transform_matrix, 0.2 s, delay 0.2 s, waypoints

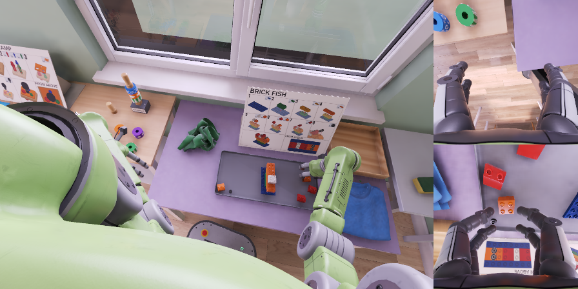R 518 -261 52, 16 5 -99, -30 95 0, 38, tips 18 -27 147, 18 27 147, -18 27 147, -18 -26 147. L 234 445 197, 0 0 -100, 0 -100 0, 126, tips 18 74 147, 18 -74 147, -18 -74 147, -18 74 147. Base. Camera 92 23 895, 43 16 -89, 35 -94 0
right matrix: -0.939 -0.302 0.162 0.518 -0.297 0.953 0.054 -0.261 -0.171 0.003 -0.985 0.052; gripper: 0.038; thumb: 0.018 -0.027 0.147; index: 0.018 0.027 0.147; middle: -0.018 0.027 0.147; ring: -0.018 -0.026 0.147
left matrix: 1.000 0.000 -0.002 0.234 0.000 -1.000 0.000 0.445 -0.002 0.000 -1.000 0.197; gripper: 0.126; thumb: 0.018 0.074 0.147; index: 0.018 -0.074 0.147; middle: -0.018 -0.074 0.147; ring: -0.018 0.074 0.147
base: 0.000 0.000 0.000

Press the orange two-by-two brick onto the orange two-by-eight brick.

right matrix: -0.940 -0.302 0.162 0.521 -0.297 0.953 0.054 -0.258 -0.171 0.002 -0.985 0.046; middle: -0.018 0.026 0.146
left matrix: 1.000 0.000 -0.001 0.234 0.000 -1.000 0.000 0.445 -0.001 0.000 -1.000 0.197
base: 0.000 0.001 0.000
